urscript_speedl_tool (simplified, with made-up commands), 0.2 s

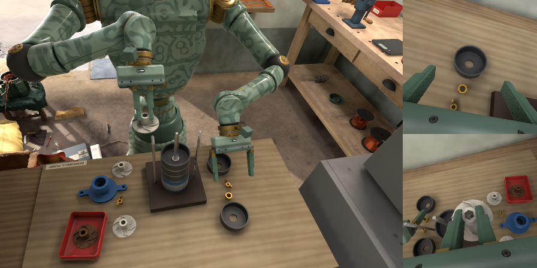R -97 457 459, 15 71 -69, -98 0 -22, 18. L 162 644 421, 16 70 -69, -97 0 -23, 102. Base. Camera 782, 7 74 67, 100 -10 0

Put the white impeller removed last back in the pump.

right: speedl(in_tool([0.052, -0.217, 0.043, 0.00, 0.00, 0.00]), a=5)
right: rq_move(255)
left: speedl(in_tool([0.022, 0.008, 0.207, 0.00, 0.00, 0.00]), a=5)
left: rq_move(19)
set_base([0.000, 0.000, 0.00])
